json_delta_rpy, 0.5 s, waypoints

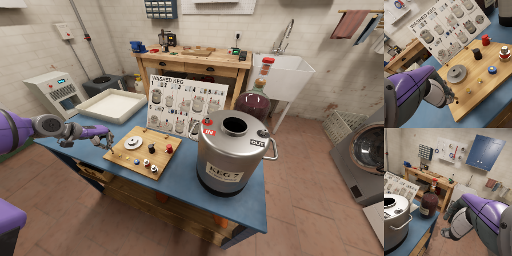R 435 -314 392, 17 32 -93, 97 10 21, 20, tips 15 29 125, 24 64 125, 6 64 125, -10 40 66. L 407 504 71, 0 0 -100, -98 19 0, 0, tips 15 -40 124, 23 -48 125, 7 -56 126, -10 -40 61. Base. Head 18 43. Camera 176 26 523, 70 23 -68, 32 -95 0

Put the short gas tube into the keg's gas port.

{"right": {"position": {"x": 0.0, "y": 0.1, "z": 0.0}, "thumb": {"thumb_x": 0.0, "thumb_y": -0.2, "thumb_z": 0.0}, "index": {"index_x": -0.2, "index_y": 0.4, "index_z": 0.3}, "middle": {"middle_x": 0.0, "middle_y": -0.1, "middle_z": 0.0}, "ring": {"ring_x": 0.0, "ring_y": 0.0, "ring_z": 0.1}}, "left": {"position": {"x": 0.0, "y": 0.0, "z": 8.0}, "rotation": {"roll": -0.1, "pitch": 0.0, "yaw": 0.0}, "thumb": {"thumb_x": -0.1, "thumb_y": -4.0, "thumb_z": -1.0}, "index": {"index_x": 0.8, "index_y": -3.4, "index_z": 0.8}, "middle": {"middle_x": -0.3, "middle_y": 4.0, "middle_z": -1.7}, "ring": {"ring_x": 0.0, "ring_y": -1.0, "ring_z": -0.7}}, "base": {"forward": -0.2, "left": 0.1, "turn_left": 0.0}}
